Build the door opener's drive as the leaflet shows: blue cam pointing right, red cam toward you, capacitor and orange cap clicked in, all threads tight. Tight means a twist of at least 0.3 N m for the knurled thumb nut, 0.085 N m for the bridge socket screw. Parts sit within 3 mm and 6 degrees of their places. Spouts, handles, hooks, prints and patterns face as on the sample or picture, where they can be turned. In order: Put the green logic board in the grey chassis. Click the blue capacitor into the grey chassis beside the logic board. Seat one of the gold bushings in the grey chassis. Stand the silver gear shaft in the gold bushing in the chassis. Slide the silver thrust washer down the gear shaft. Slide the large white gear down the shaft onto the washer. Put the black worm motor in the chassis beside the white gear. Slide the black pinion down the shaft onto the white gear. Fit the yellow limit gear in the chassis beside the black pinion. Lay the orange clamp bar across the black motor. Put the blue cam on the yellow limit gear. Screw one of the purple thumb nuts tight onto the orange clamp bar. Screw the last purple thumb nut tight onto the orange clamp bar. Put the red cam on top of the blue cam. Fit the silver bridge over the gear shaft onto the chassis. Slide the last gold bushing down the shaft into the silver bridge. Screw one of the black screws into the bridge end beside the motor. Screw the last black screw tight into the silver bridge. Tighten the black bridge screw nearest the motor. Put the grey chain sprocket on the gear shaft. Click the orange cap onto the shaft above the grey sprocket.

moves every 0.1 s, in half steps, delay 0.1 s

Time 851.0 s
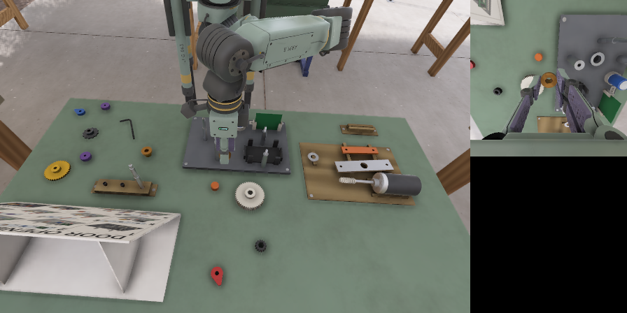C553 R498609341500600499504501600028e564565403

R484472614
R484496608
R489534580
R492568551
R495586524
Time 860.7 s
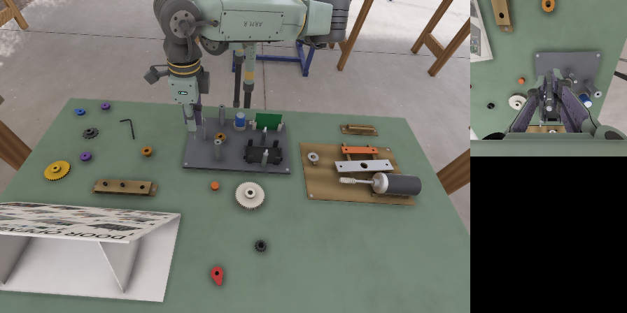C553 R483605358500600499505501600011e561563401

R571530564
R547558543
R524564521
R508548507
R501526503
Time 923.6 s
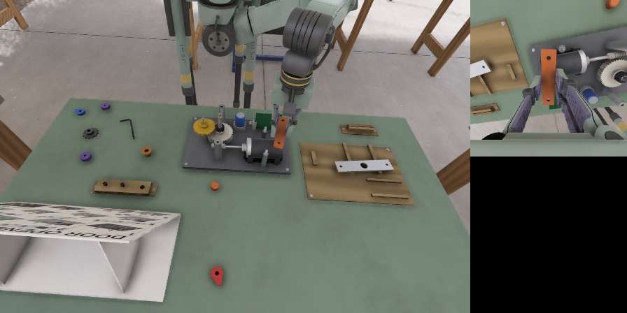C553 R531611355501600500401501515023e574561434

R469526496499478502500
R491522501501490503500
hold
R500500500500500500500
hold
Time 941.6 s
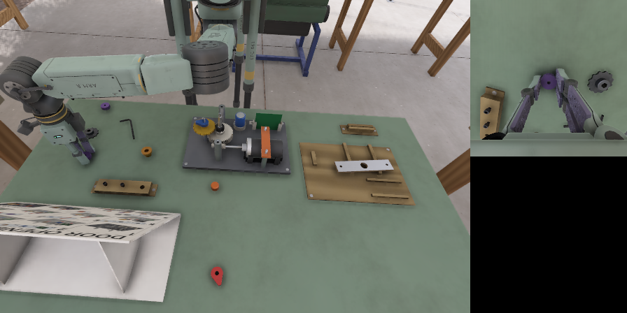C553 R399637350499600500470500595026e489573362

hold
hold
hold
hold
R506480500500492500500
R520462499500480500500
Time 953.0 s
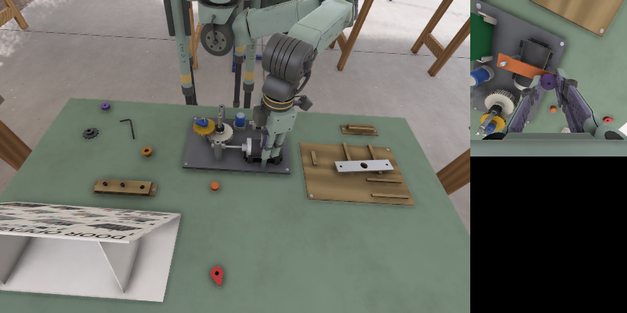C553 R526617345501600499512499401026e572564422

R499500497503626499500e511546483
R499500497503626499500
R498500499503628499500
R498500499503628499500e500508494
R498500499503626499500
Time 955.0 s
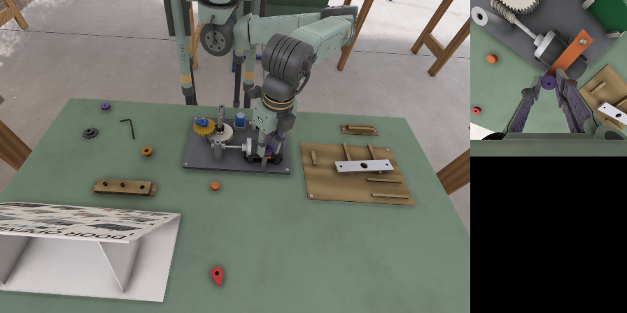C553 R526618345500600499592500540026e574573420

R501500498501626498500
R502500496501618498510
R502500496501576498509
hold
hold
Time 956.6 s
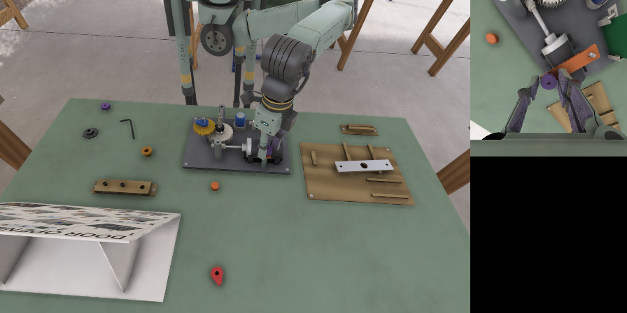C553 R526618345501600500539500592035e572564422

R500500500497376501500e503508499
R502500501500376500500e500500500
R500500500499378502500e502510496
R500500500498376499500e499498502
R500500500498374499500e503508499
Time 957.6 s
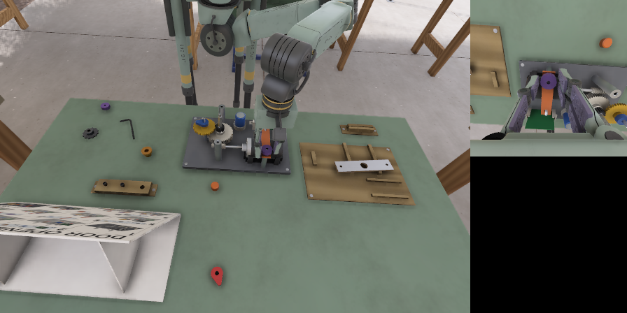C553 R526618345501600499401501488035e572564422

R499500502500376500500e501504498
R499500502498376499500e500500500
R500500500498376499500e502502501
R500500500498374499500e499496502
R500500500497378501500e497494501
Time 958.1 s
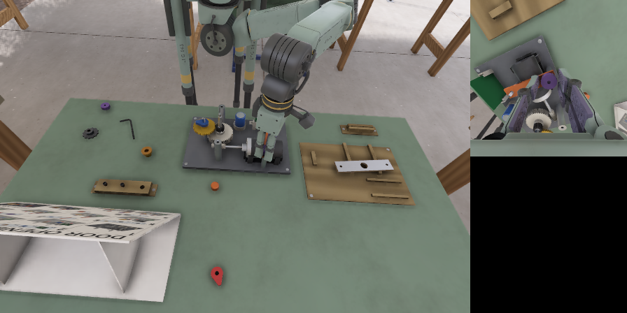C553 R526618345501600500476500403035e572564422

R500500500497374501500e499498502
R500500500499382502485
R500500500500426500500
R500498500500468500500
R500500500500494500500
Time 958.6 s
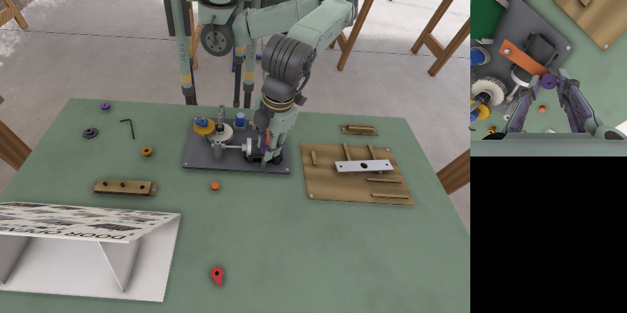C553 R526618345501600500560499420027e571561423

hold
hold
R500500500500502500492
hold
R500500500500500500500
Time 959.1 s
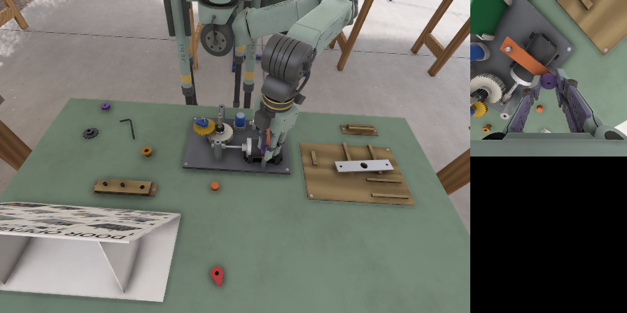C553 R526618345501600500561499421026e571561423

hold
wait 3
R500500500500550500500e507524492
R500500500502598501500
R500500500502622501500
R500500500503624499500
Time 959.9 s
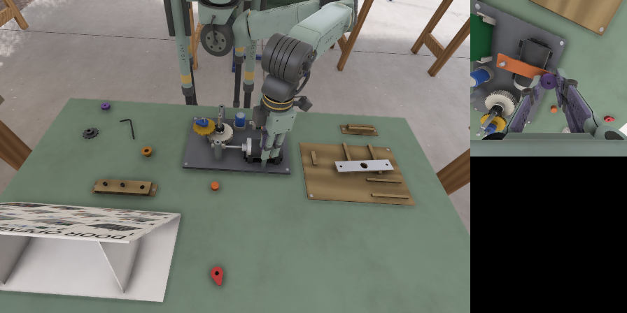C553 R526618345501600499511499401026e573567421

R500500500503626499500
R500500500503624499500
R500500500503624499500e500508494
R498500499503624499500
R500500500503626497500e496488498
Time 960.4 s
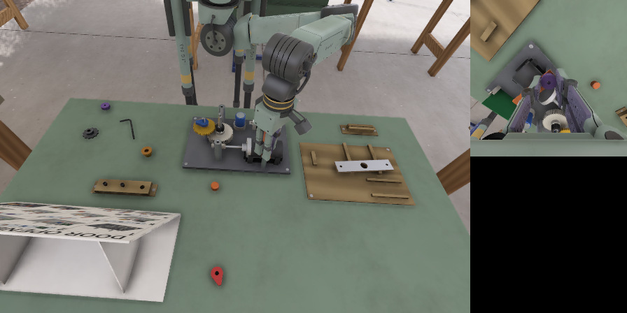C553 R526618345500600499416499446026e575573420

R500500500503626497500
R500500500503624497500e498498495
R498500499503624497500e497494497
R498500499502624496500
R498500499502624496500e498492499
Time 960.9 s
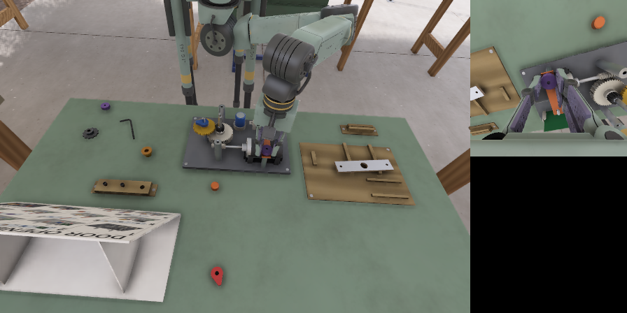C553 R526618344500600499414500551026e574574419

R500500500501626498500
R500500500501624498500e498494499
R500500500501624498500e498496499
R500500500501626498500e498496499
R500500500501626498500e498494499
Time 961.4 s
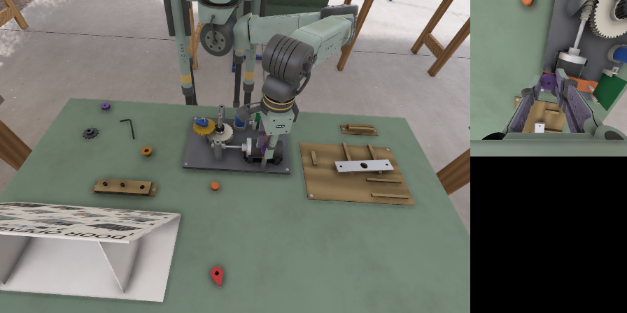C553 R526618344500600499497501600026e574573419

R500500500501624498500
R500500500501624498500e498496499
R500500500501626498500e498496499
R500500500501624498500e496492498
R500500500502626496500e497494497
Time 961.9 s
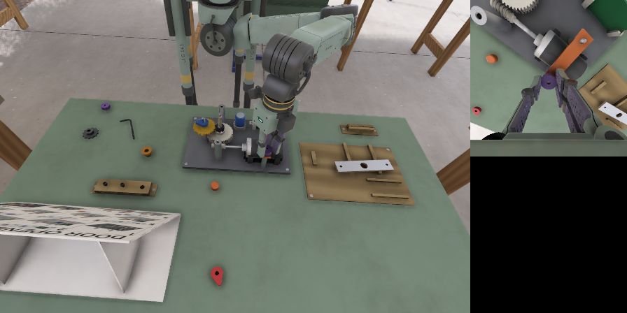C553 R526618345500600499588501548026e574574420

R500500500502626496500
R500500500502616496510
R500500500502574496509
R498500499501530498500
hold
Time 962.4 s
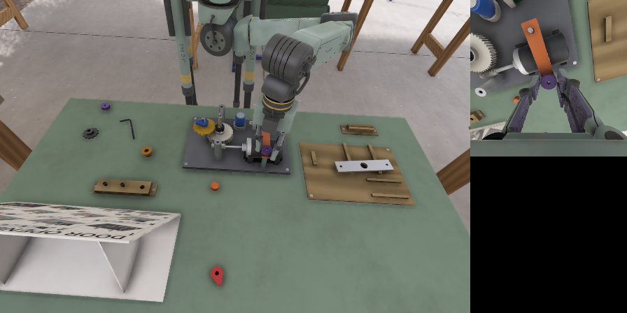C553 R526618345501600499592499462035e575577418

R500500500
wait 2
R502500501500450500500e497478507
R502500501500400500500
R500500500498378499500
R500500500498378499500
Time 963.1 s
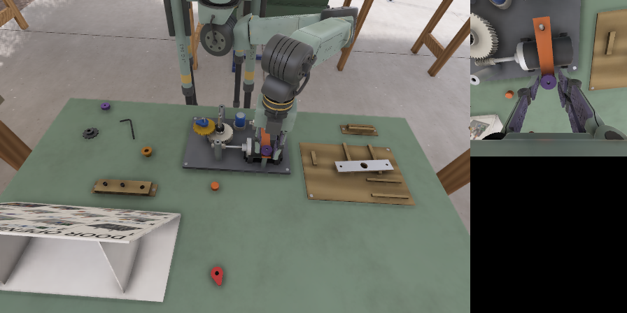C553 R526618345501600500600499504035e574572420

R500500500498374499500
R500500500497376501500
R501500498497376501500e494478509
R500500500499376502500e496486505
R500500500499374502500e497494501
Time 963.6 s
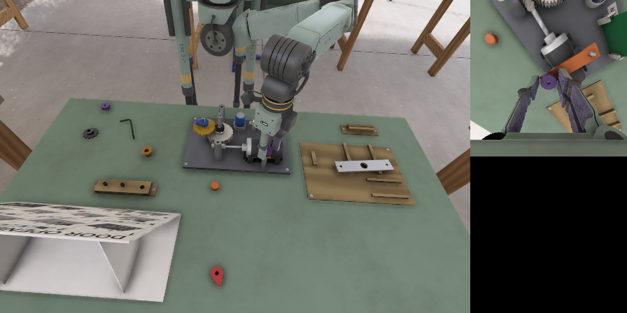C553 R526618344501600500540500592035e572564422

R500498500498378499500e499496502
R500498500498376499500e500500500
R500500500498376499500e502502501
R500500500497374501500e502504501
R500500500497376501500e502504501
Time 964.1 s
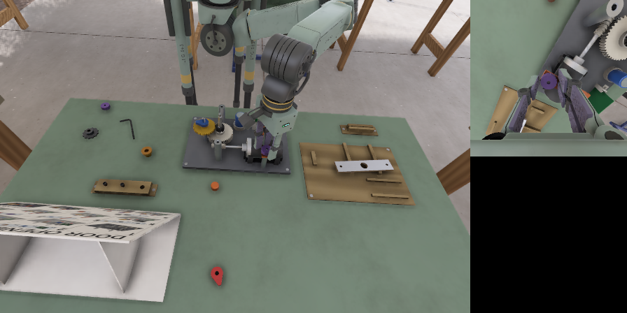C553 R526618344501600500437501577035e572564422

R500500500497374501500e500502500
R500500500500374500500e500500500
R502500501500374500500e500500500
R500500500500374500500e501502498
R500500500498376499500e502502501
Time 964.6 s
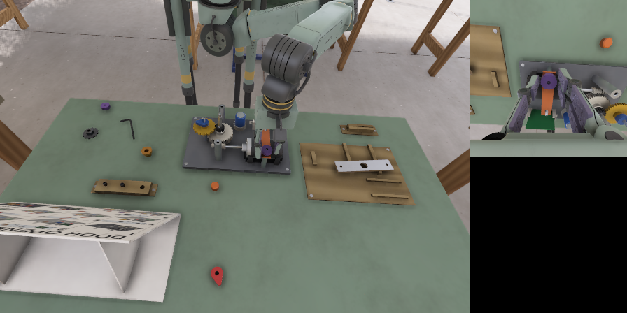C553 R526618344501600500401501488035e572564422

R500500500498376499500e500500500
R500500500497374501500e501500503
R500500500497376501500e502504501
R500500500498376499500e497492501
R500500500500374500500e498498499
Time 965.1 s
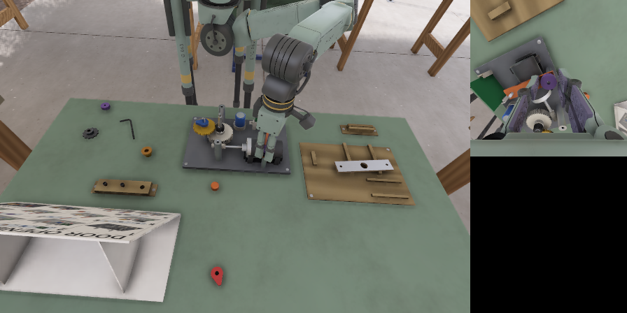C553 R526618345501600499477499403035e572564422

R500500500499374502500e497490503
R500500500497382501485
R500500500500424500500
R499500502500470500500
hold
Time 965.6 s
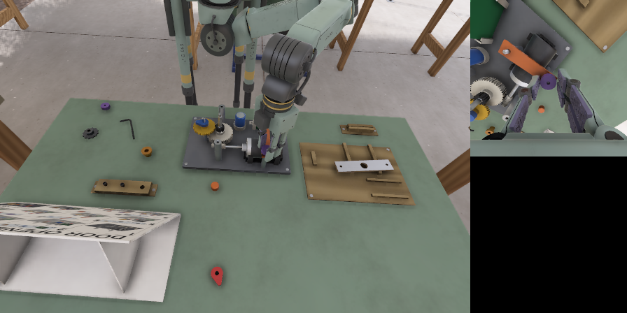C553 R526618345501600500561499421027e571560423

hold
hold
R500500500500502500492
hold
R500500500500500500500
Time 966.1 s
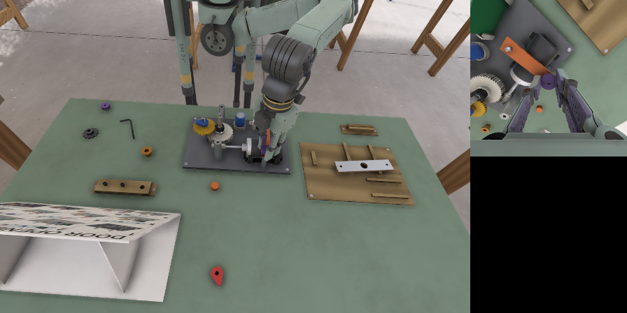C553 R526618345501600500561499421026e571560423

hold
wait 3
R501500498500550500500
R501500498500598500500
R499500497503622499500e515548484
R499500497503626499500
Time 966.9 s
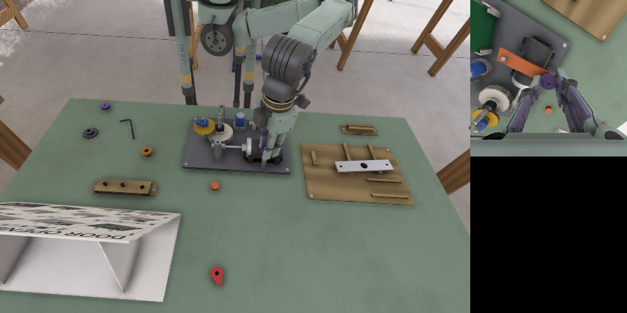C553 R526618345501600499522499402026e573566422

R499500497503624499500
R501500498503624499500
R500500500503626499500e504522491
R500500500503624499500e500504496
R500500500503624499500
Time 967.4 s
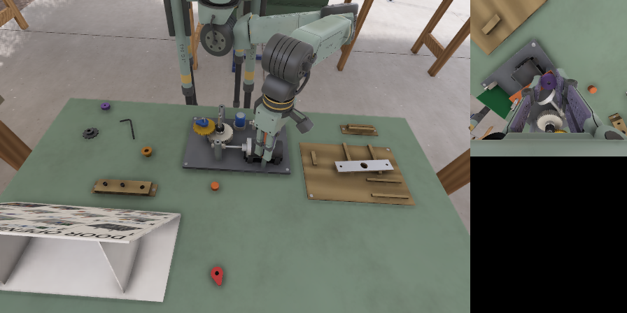C553 R526618344500600498422499437026e575573420

R500500500503624497500e497494497
R500500500503624497500
R500500500503626497500e495490496
R500500500502624496500e497494497
R500500500502624496500e497494497
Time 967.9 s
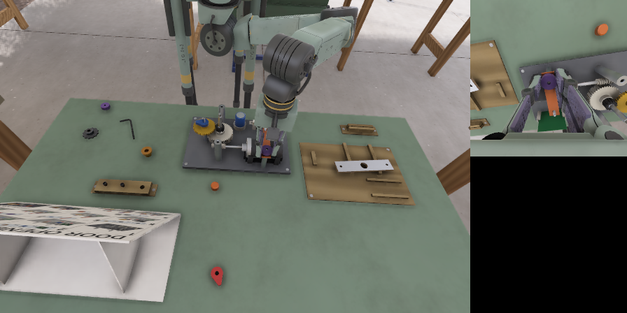C553 R526618344500600499409500541026e574574419

R500500500502624496500e498492499
R500500500501626498500
R500500500501626498500e499494502
R500500500501626498500e498496499
R501500498501624498500e498494499
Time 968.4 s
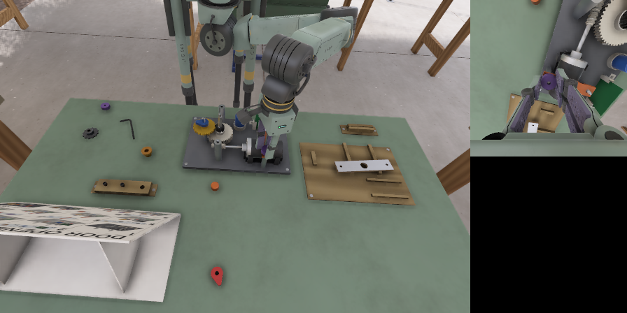C553 R526618344500600500496500600026e574573419

R501500498501626498500e498496499
R501500498501624498500
R501500498501624498500e498496499
R501500498501624498500e499498497
R501500498501624498500
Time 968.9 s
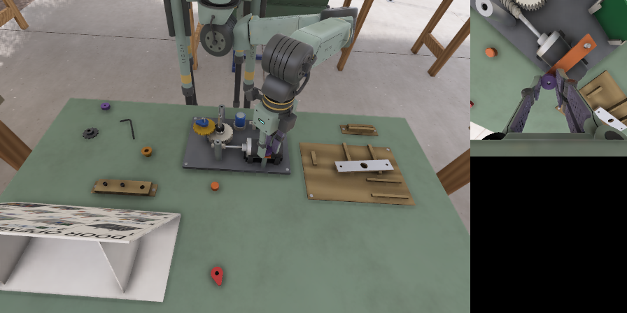C553 R526618345500600499587500549026e574574420

R501500498502626496500e498498495
R501500498502616496510e496488498
R501500498501574498509
R501500498501532498500
hold
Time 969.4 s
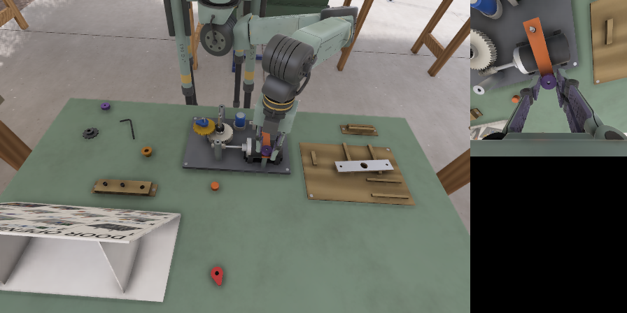C553 R526618344500600500593500463035e575575419

hold
hold
R497500501500450500500
R497500501498402499500
R498500499498378499500
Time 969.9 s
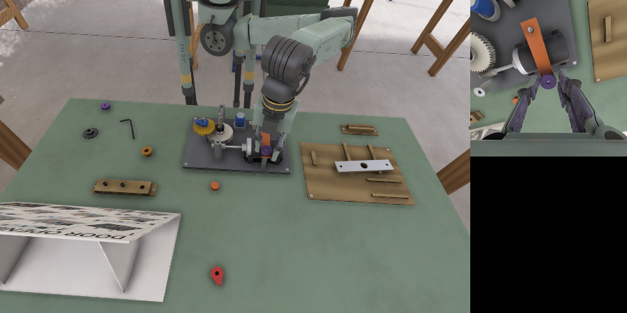C553 R526618344501600500596499473035e574574419

R500500500497374501500
R502500501499376502500
R502498501497374501500e492472510
R500500500498374499500e496484505
R500500500498376499500e500500500
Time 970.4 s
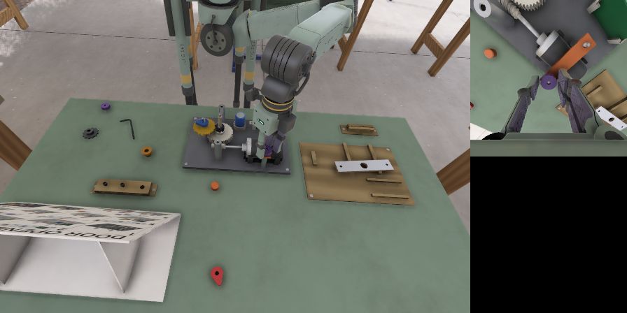C553 R526618345501600499559500581035e572564422

R500500500499378502500e500500500
R500500500497376501500e499496502
R500500500498374499500e500498500
R500500500498376499500e500500500
R500500500497378501500e500504500
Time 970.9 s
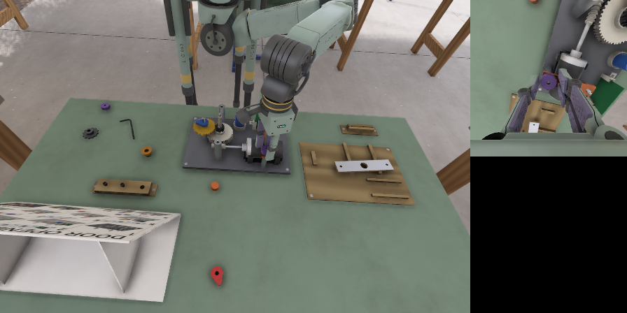C553 R526618345501600500455501589035e572564422

R500500500497378501500e499498502
R500500500499378502500e501504498
R500500500500374500500e501500498
R500500500498376499500e501504498
R500500500498376499500e499498502
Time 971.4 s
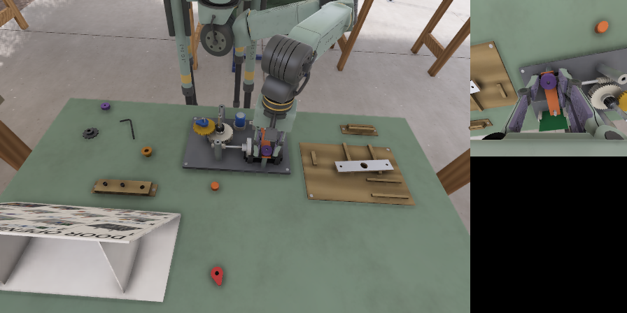C553 R526618345501600500400501501035e572564422

R500500500497376501500e502504501
R500500500499384502465
R500500500500422500500
hold
hold
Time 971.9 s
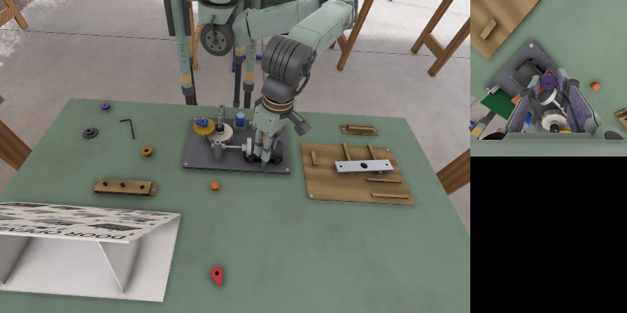C553 R526618345501600500436500423027e571562422

R500500500500500500500
hold
hold
hold
R500500500500546500500
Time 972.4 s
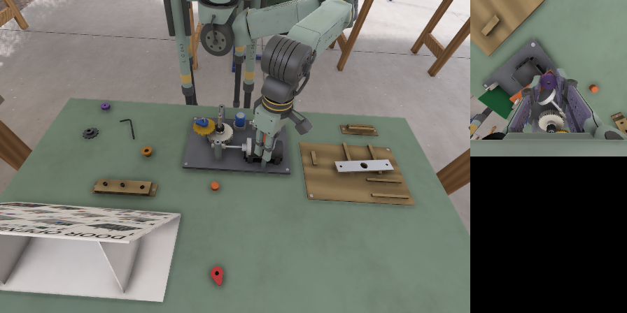C553 R526618345501600500436501423026e571562422

R500500500500592500500e513540490
R500500500502618501500
R500500500502616501500
R498500499503616499500
R498500499503616499500
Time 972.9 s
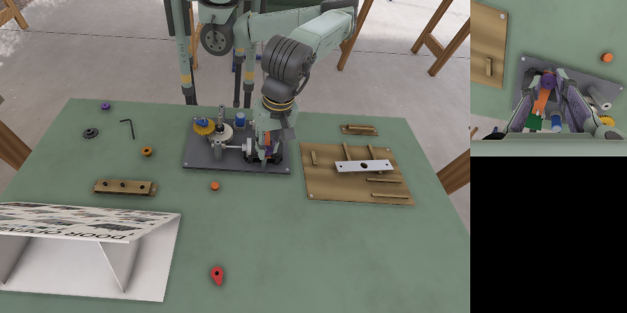C553 R526618345501600499400501495026e574572420

R498500499503618499500e500504496
R500500500503618499500
R498500499503616499500e498494499
R498500499503618499500e498494499
R498500499503620499500
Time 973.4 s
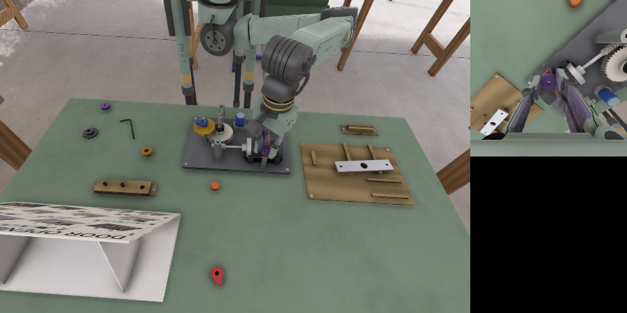C553 R526618344501600499445501583026e574574419

R498500499503618499500e498496499
R498500499503616499500e498494499
R498500499503614499500e496490498
R498500499503602499500e496488498
R498500499503582499500
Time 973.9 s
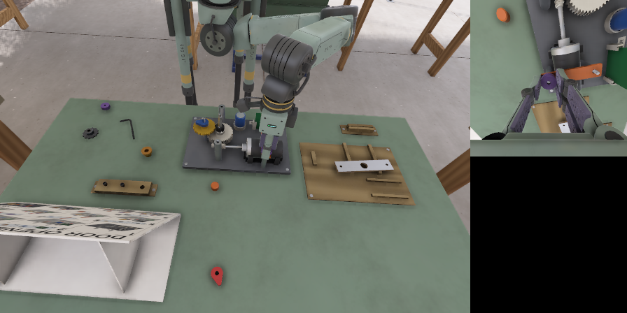C553 R526618344500600499544501590026e574573420

R498500499503566497500
R498500499503562497500e499506491
R498500499503560497500e494484498
R500500500500482500500e500500500
hold
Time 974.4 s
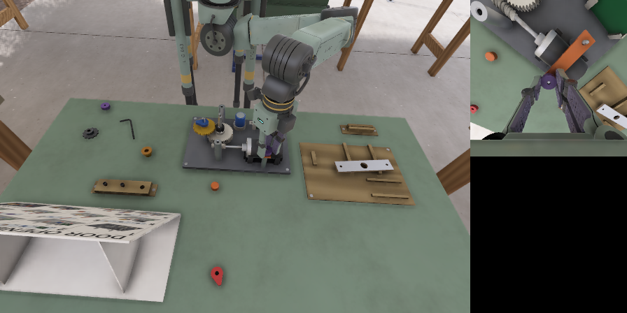C553 R526618344500600499583500555026e574574419

hold
hold
hold
R500500500500510500500
R500500500500524500500
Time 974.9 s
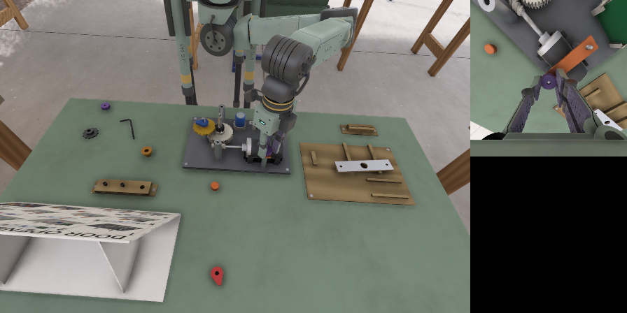C553 R526618344500600499573500569026e575575419

R500500500500534500500e498490504
R500500500500536500500e496476509
R500500500500536500500
R500500500500534500500
R500500500500524500500
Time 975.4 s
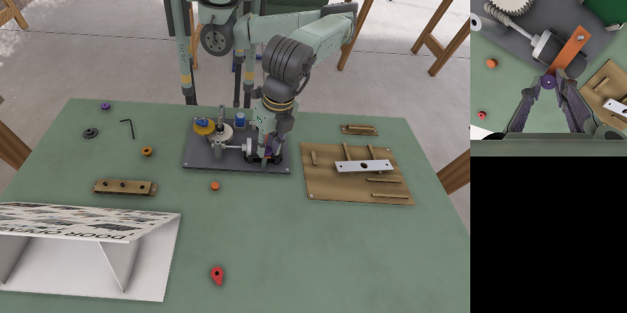C553 R526618345500600499587500549026e574573420

hold
hold
R500500500500504500511
hold
hold
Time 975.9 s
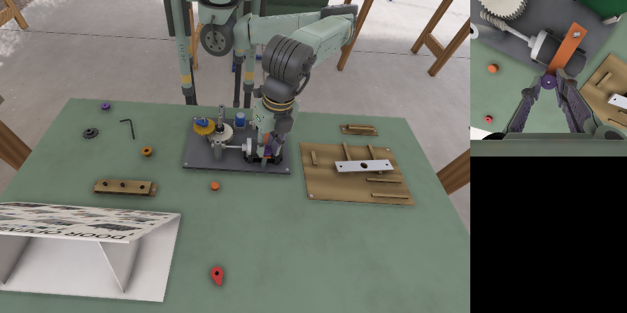C553 R526618344500600499591500542027e574573420

hold
hold
hold
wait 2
R500478500500496500500
R498450499500492500500
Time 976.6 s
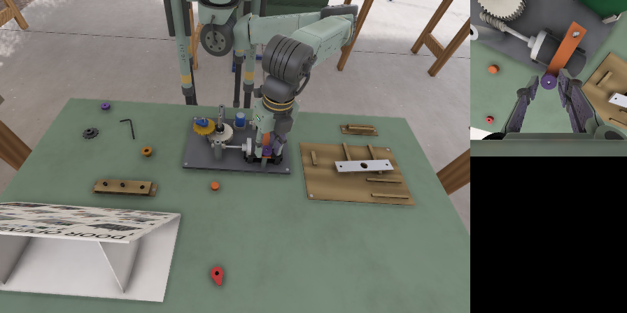C553 R526618345500600499591500542037e574573420

R496418500500486500500
R487400505500478500507
R460404518500474500500e474434500
R426424533500472500500e470434499
R400470544500472500500e472448495
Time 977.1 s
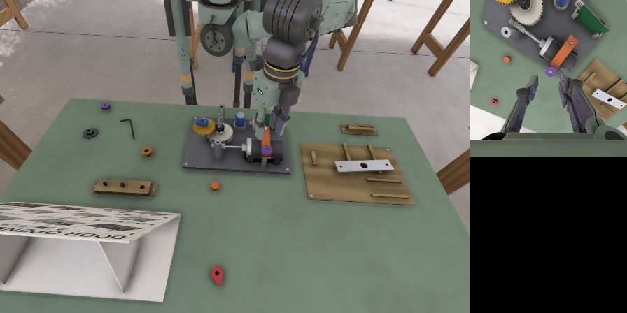C553 R523598346500600499584501555041e570562420

R385504548500472500500e479476478
R380526550502472501500e484498461
R380532550502470501500e483514441
R379534552501470503500e475514434
R379532552501472503500e464510429
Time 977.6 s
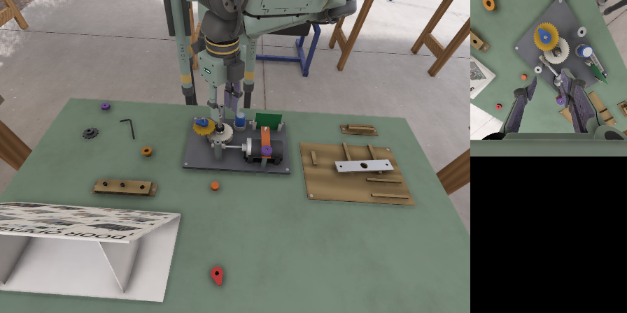C553 R492599360501600499565500576044e563556409

R377532553501470503500e453512418
R377532553499470502500e442520405
R377532552499470502500e430510407
R379532552501472503500e415510407
R377532553501472503500e401520404
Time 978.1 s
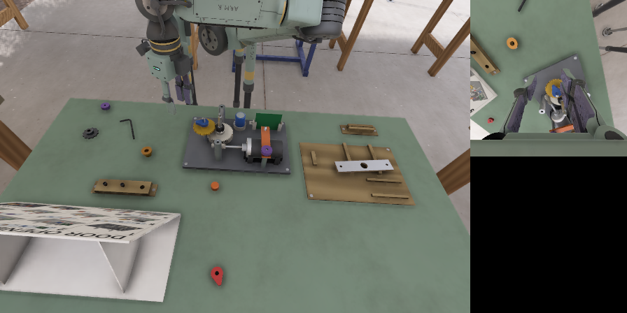C553 R461607374501600499543501590044e546558387

R377532553501470503500e388530405
R380532550499470502500e379518420
R379532552501470503500e369522429
R377532552501472503500e365512445
R377532552501472503500e359522453
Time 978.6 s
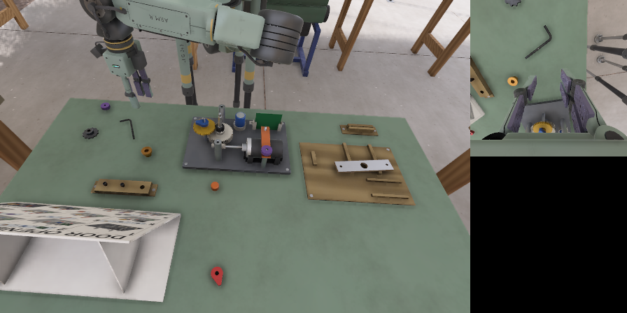C553 R430614388501600500518500598044e514563368

R379532552499470502500e361514471
R379536552499470502500e363504487
R391540546499472502500e378504498
R409544538499476502500e396532495
R440548525501484503500e432546492
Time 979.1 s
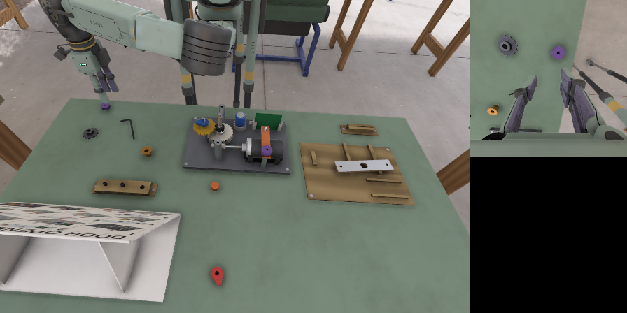C553 R401623401501600500493500600044e480566364

R472544510501492503500e471536492
R493528501
hold
R501500498499500502500
hold
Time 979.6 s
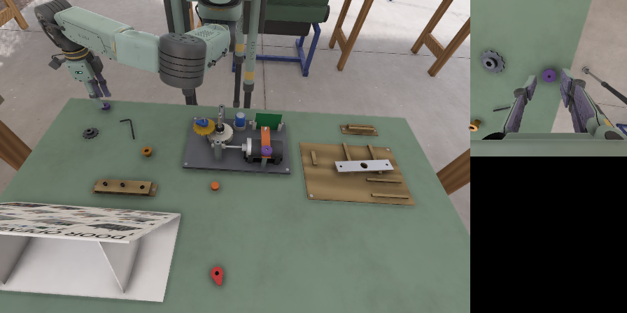C553 R395631404500600500487500599044e476571364

R500502500
R500516500
R499532502
R499534502
R500526500
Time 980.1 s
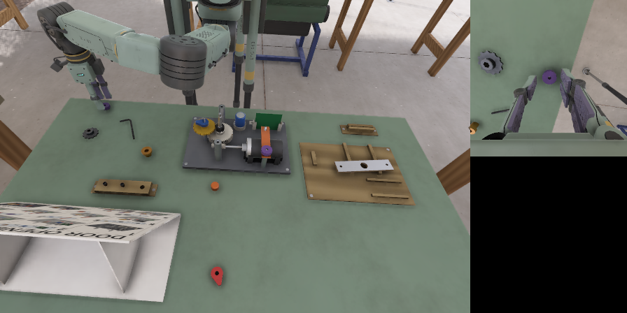C553 R395635404500600500487500599044e476573363

R502514501
hold
hold
R500500500500498500473
hold
